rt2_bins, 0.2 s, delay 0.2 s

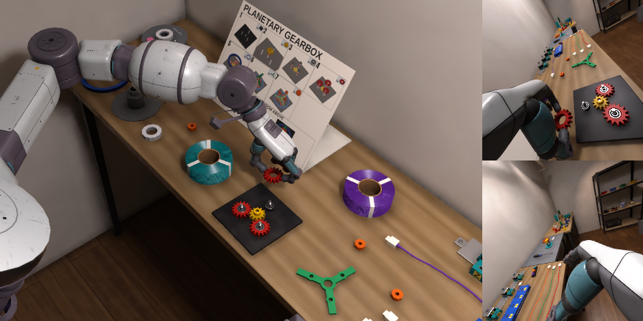R 646 -413 274, 77 14 -62, 16 -99 -2, 119, tips 21 -14 152, 30 130 154, 6 130 155. L 788 248 54, 2 -2 -100, -58 82 -3, 25, tips 24 -27 134, 25 -90 136, 9 -55 79. Base. Camera 318 -625 1143, 27 63 -72, 92 -39 0

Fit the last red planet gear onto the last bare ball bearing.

0 128 128 128 128 128 128 0 128 128 128 128 128 128 128 128 128 120 114 118 127 128 116 233 128 128 128 128 128 128 128 128 128 128 128 128
